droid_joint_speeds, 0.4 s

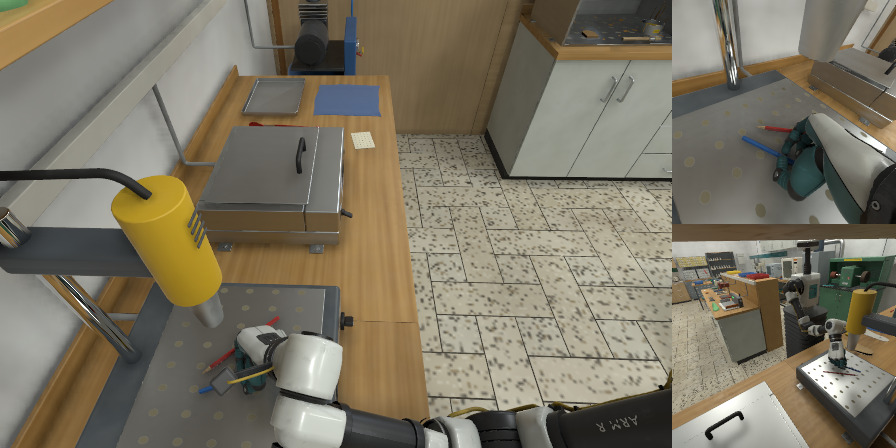R joints 33 -1 89 -23 -82 66, 617 -283 95, 37 20 -91, 47 -88 -1, 0, tips 19 36 107, 19 55 108, 6 45 64, -10 43 57, -22 42 52. Torso joints 358. Camera 432 -49 718, 5 -69 -72, -100 -5 -2

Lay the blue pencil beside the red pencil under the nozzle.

[-0.12, 0.02, 0.41, -0.05, -0.16, 0.07, 0.70, -0.008, -0.041, 0.002, -0.006, 0.048, 0.000, 0.000, -0.001, 0.018, 0.000, -0.003, 0.011, -0.001, -0.003, 0.009, 0.000]
